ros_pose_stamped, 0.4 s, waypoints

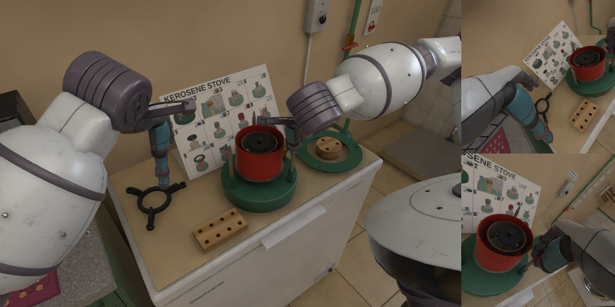R 592 -105 212, 7 -6 -100, 77 -64 9, 0, tips 21 49 152, 33 64 154, 8 69 154. L 613 240 325, 0 0 -100, -94 34 0, 118, tips 21 12 152, 34 -127 155, 9 -127 155. Camera 143 308 720, 68 -33 -66, -48 -88 -5
right_pose: {position: {x: 0.5924, y: -0.1053, z: 0.2124}, orientation: {x: 0.904, y: 0.424, z: 0.019, w: 0.043}}
right_gripper: {position: 0.0000}
right_thumb: {thumb_x: 0.0212, thumb_y: 0.0494, thumb_z: 0.1525}
right_index: {index_x: 0.0333, index_y: 0.0641, index_z: 0.1541}
right_middle: {middle_x: 0.0083, middle_y: 0.0685, middle_z: 0.1539}
left_pose: {position: {x: 0.6130, y: 0.2400, z: 0.3248}, orientation: {x: -0.574, y: 0.819, z: 0.002, w: 0.001}}
left_gripper: {position: 0.1184}
left_thumb: {thumb_x: 0.0215, thumb_y: 0.0117, thumb_z: 0.1525}
left_index: {index_x: 0.0337, index_y: -0.1271, index_z: 0.1546}
left_middle: {middle_x: 0.0088, middle_y: -0.1272, middle_z: 0.1548}

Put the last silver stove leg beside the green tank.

right_pose: {position: {x: 0.5925, y: -0.1052, z: 0.2123}, orientation: {x: 0.904, y: 0.425, z: 0.018, w: 0.042}}
right_gripper: {position: 0.0036}
right_thumb: {thumb_x: 0.0212, thumb_y: 0.0433, thumb_z: 0.1525}
right_index: {index_x: 0.0343, index_y: 0.0740, index_z: 0.1550}
right_middle: {middle_x: 0.0093, middle_y: 0.0745, middle_z: 0.1539}
left_pose: {position: {x: 0.6133, y: 0.2400, z: 0.3245}, orientation: {x: -0.574, y: 0.819, z: 0.002, w: 0.001}}
left_gripper: {position: 0.1183}
left_thumb: {thumb_x: 0.0216, thumb_y: 0.0114, thumb_z: 0.1519}
left_index: {index_x: 0.0338, index_y: -0.1276, index_z: 0.1546}
left_middle: {middle_x: 0.0087, middle_y: -0.1269, middle_z: 0.1546}
